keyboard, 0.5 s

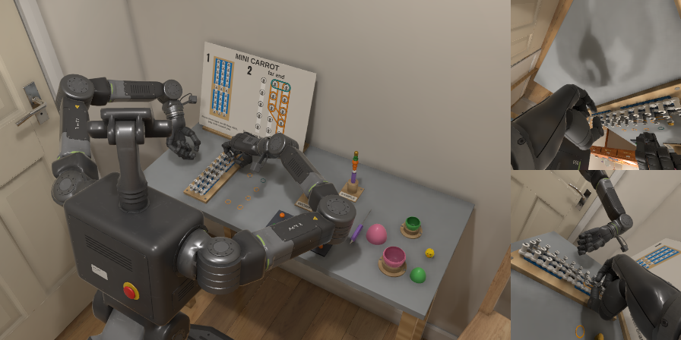R -132 1083 1204, -39 88 26, -73 -47 50, 4, tips 18 33 106, 18 61 107, 7 43 75, -10 40 66, -21 39 60. L -249 1072 1223, 65 28 -71, 51 -85 13, 1, tips 18 -35 106, 18 -59 108, 6 -43 74, -10 -40 66, -22 -39 59. Base. Camera 1132, -4 69 73, 100 5 0

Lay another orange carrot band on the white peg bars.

R> d12 r5 s7 k9 e11 l8
